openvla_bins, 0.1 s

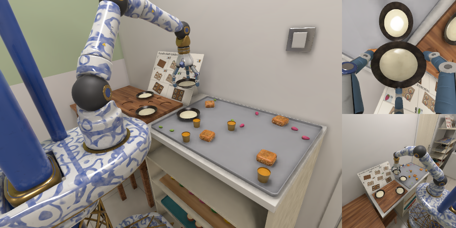R 82 -167 966, 12 87 47, -74 -23 63, 113, tips 0 -67 147, 55 32 147, -55 31 147. Base. Camera 460, -11 -88 -46

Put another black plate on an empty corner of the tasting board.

109 132 139 129 131 130 176 128 128 128 128 128 128 128 128 128 128 128 128
